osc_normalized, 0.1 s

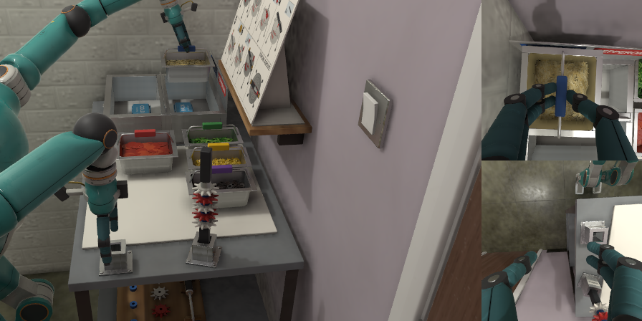R 364 -327 989, 0 0 -100, 0 100 0, 77, tips 0 -47 146, 12 46 147, -12 46 147. L 607 549 1085, 34 -2 -94, -1 -100 1, 10, tips 0 13 145, 12 -14 146, -12 -14 146. Base. Camera 438 -1108 1631, 19 84 -51, 98 -19 5

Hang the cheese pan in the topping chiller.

[0.000, 0.000, 0.000, 0.000, 0.000, 0.000, -0.21, 0.000, 0.000, 0.000, 0.000, 0.000, 0.000, 0.000, 0.000, 0.000, 0.012, 0.034, -0.015, 0.000, 0.000, 0.000, 1.00, 0.000, 0.000, 0.000, 0.000, 0.000, 0.000, 0.000, 0.000, 0.000, 0.000, 0.000, 0.000]
